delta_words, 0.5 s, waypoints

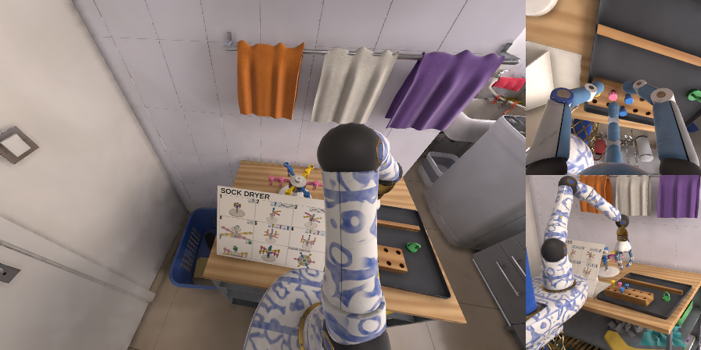R 351 655 373, -2 100 -1, 90 2 -43, 33, tips 0 -25 147, 21 12 147, -21 12 147. Base. Camera 797, 0 74 67, 100 0 0

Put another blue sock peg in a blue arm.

R right 36 down 46 near 120 tipaway 1 ccw 14 tipright 1 open 1i500500500m500500500
